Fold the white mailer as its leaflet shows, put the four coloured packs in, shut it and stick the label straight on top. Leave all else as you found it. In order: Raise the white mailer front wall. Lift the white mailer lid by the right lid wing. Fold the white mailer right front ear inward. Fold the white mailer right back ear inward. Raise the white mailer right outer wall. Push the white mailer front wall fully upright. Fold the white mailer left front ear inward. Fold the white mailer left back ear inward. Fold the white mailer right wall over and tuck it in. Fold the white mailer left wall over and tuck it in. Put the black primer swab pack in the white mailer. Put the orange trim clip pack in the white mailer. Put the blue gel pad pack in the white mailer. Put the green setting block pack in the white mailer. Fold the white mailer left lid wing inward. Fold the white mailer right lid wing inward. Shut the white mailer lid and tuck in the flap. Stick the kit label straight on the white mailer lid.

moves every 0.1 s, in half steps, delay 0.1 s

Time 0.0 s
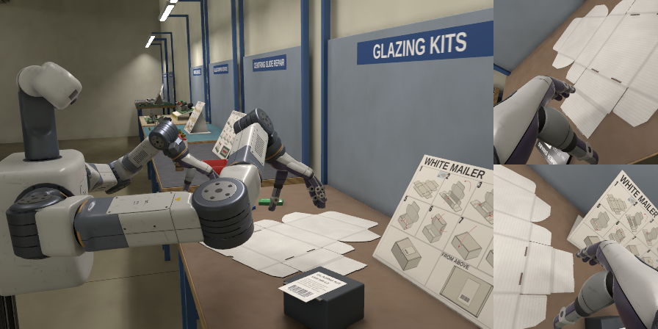C511 R527578528500600500597500525096t515488623i521606624m504606625r487607622l472604602e488557444 L462591605500600500403500475096t515512623i521394624m504394625r488393622l472396602e383582647

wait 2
R497502504504500503500
R493506512510500506500e500502500
R485510520516500510500e499502494
R479512525520500515500e499500494
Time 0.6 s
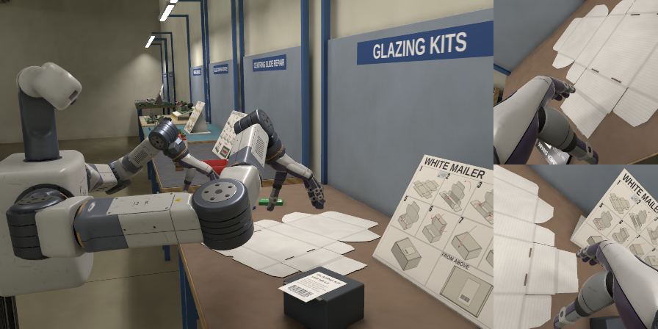C511 R526579530497600505597502525096t515488623i521606624m504606625r487607622l472604602e488558444 L462591605500600500403500475096t515512623i521394624m504394625r488393622l472396602e383583647

R473512533528502522500e499506489
R465512539533504528500e499508489
R459510544538506533500e499510489
R452504547543510539500e498508481
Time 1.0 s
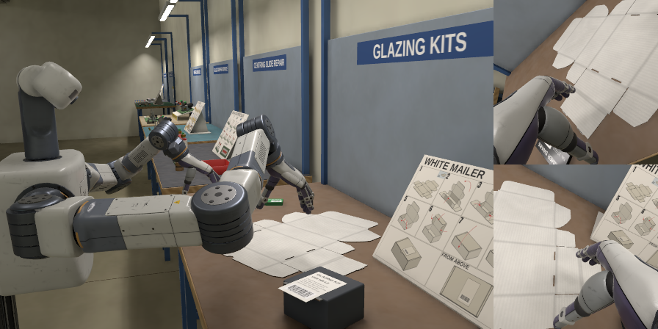C511 R519581538481595526596513525096t515488623i521606624m504606625r487607622l472604602e488559442 L462591605500600500403500475096t515512623i521394624m504394625r488393622l472396602e383582647

R449496551547512548500e498508481 Le500500500
R444486551552516557500e497512479
R447474547553520566500e497514479 Le499498503
R450460544553524575500e495514476
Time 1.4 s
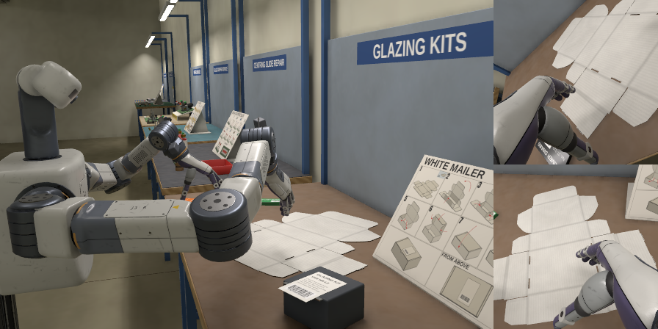C511 R507578550455567558589539524096t515488623i521606624m504606625r487607622l472604602e487561439 L462591605500600500403500475096t515512623i521394624m504394625r488393622l472396602e383582647

R459448539553528583500e493514477 Le505508497
R473434533553532592500e495512476 Le505508497
R491430522552536601500e494516474
R512422512552538610500e493514472
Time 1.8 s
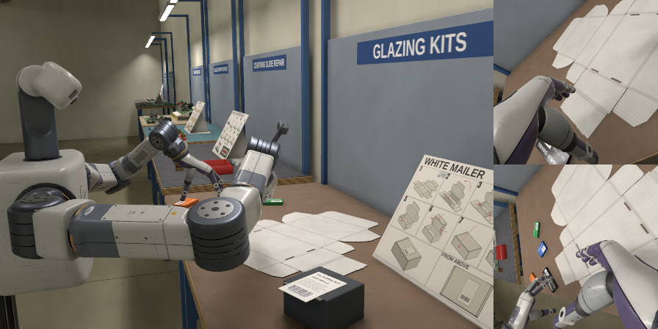C511 R499564559447505585557576531096t515488623i521606624m504606625r487607622l472604602e486563434 L462591605500600500403500475096t515512623i521394624m504394625r488393622l472396602e383582647

R533418504553538617500e494514478
R557418493553540626500e495518485
R576430482552538633500e496514486
R590442471554536634500
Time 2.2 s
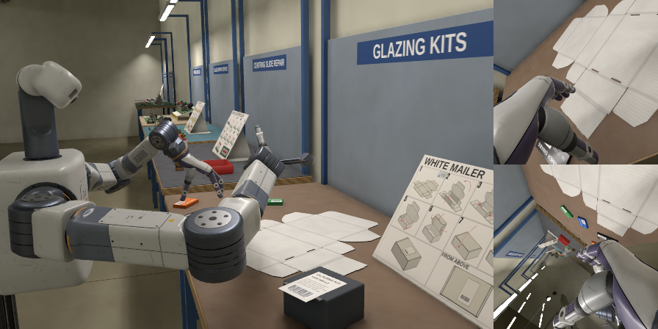C511 R509545559498444583495583555096t515488623i521606624m504606625r487607622l472604602e485566430 L462591605500600500403500475096t515512623i521394624m504394625r488393622l472396602e383582647

R598450465554536629500
R597458461556532624500
R591474459558530618500
R583496456557528617500e503498505
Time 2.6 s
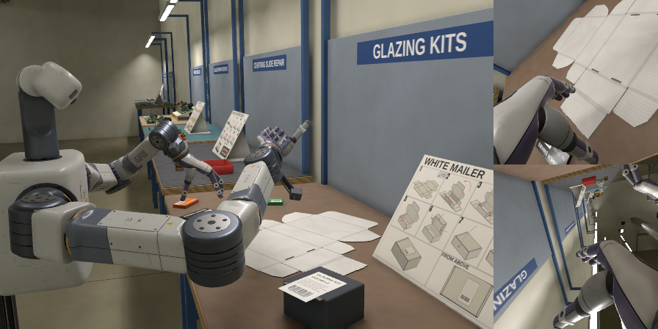C511 R532535550571450550457526586096t515488623i521606624m504606625r487607622l472604602e485567428 L462591605500600500403500475096t515512623i521394624m504394625r488393622l472396602e383582647

R572516455557528610500e503494505 Le500500500
R559532457555528607500e502494504
R545544459553528603500e502500510
R530556461550530596500e502500508 Le498500501
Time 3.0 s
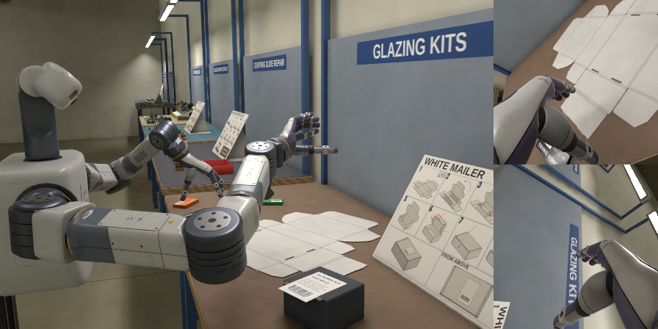C511 R548542540597507523482460590096t515488623i521606624m504606625r487607622l472604602e485566429 L462591605500600500403500475096t515512623i521394624m504394625r488393622l472396602e383582647

R516560464545532587500e502496504
R503562470540532581500e502496504
R494554474535530574500e503496505
R486552476529528566500e502498504
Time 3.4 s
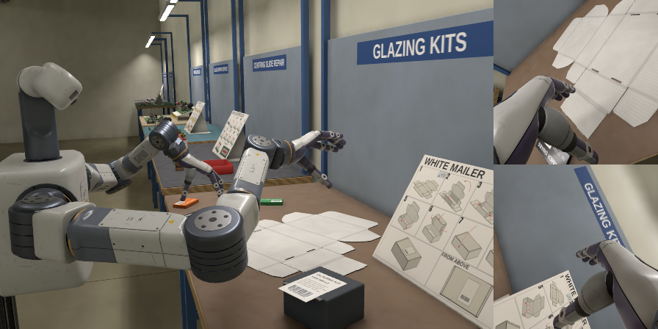C511 R550557532579560513535438570096t515488623i521606624m504606625r487607622l472604602e485566430 L463591605500600500403500475096t515512623i521394624m504394625r488393622l472396602e383582647

R483548477525528557500e502496504
R480542481519528551500e502494504
R476538482516524543500e502496504
R478532486513520536500
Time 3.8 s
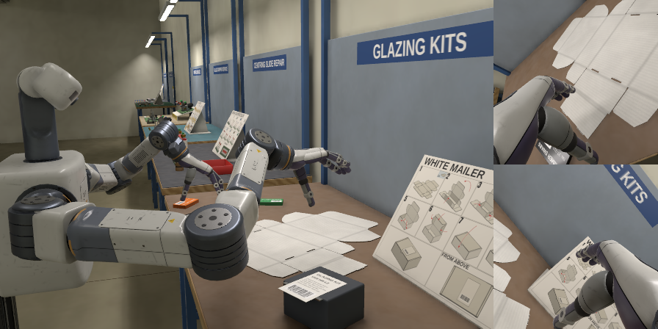C511 R545568527552585513571449548096t515488623i521606624m504606625r487607622l472604602e486565431 L462591605500600500403500475096t515512623i521394624m504394625r488393622l472396602e383583647

R483524488509516529500
R487518491506514522500
R490510494504508514500
R495504498501504506500
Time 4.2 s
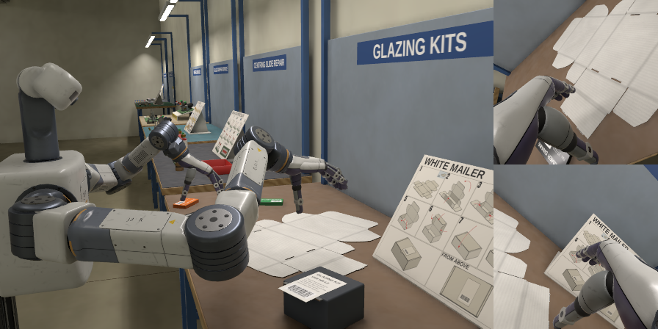C511 R541573525536592514585461536096t515488623i521606624m504606625r487607622l472604602e486566432 L462591605500600500403500475096t515512623i521394624m504394625r488393622l472396602e383583647

hold
R500500500
hold
hold
R500464500e501478502
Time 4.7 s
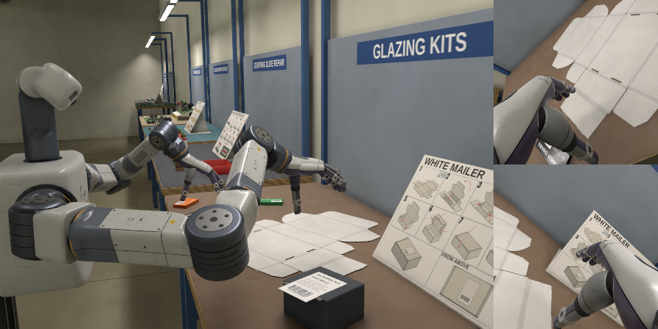C511 R540573525535593514586462535096t515488623i521606624m504606625r487607622l472604602e486566432 L462591605500600500403500475096t515512623i521394624m504394625r488393622l472396602e383583647

R500428500e501456511 Le499498498
R498406501e502444519
R498404501
R501400502
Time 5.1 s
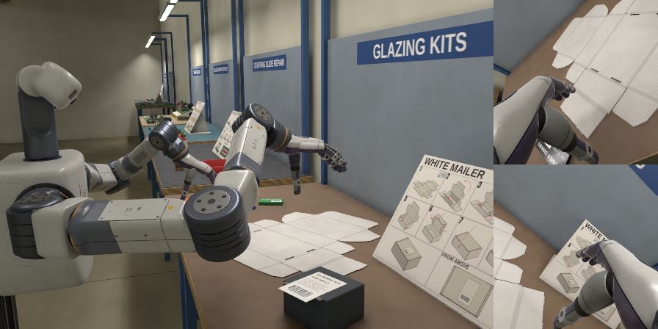C511 R540558525535593514586462535096t515488623i521606624m504606625r487607622l472604602e486559434 L462591605500600500403500475096t515512623i521394624m504394625r488393622l472396602e383583647

R502402499
R500402500
R498402501
R500408500e490442527
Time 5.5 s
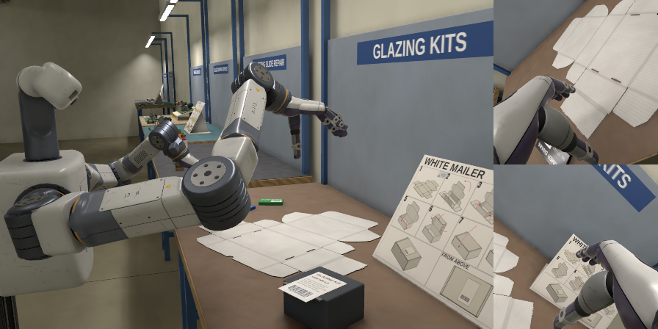C511 R540537525535593514586463535096t515488623i521606624m504606625r487607622l472604602e486548440 L462591605500600500403500475096t515512623i521394624m504394625r488393622l472396602e383583647

R500416500e487442524
R500450500e492468515
R500482500
hold
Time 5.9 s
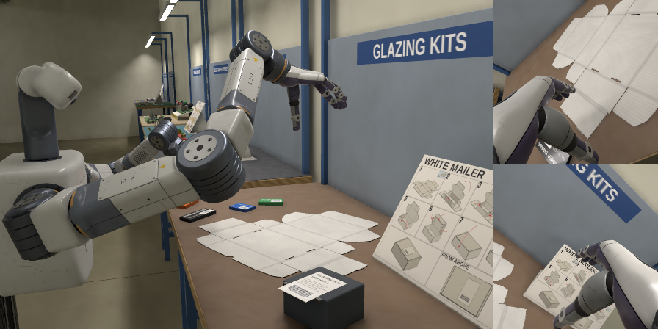C511 R540523525535593514586463536096t515488623i521606624m504606625r487607622l472604602e484537445 L462591605500600500403500475096t515512623i521394624m504394625r488393622l472396602e383583647

hold
B500501501
B500507506
B500520515
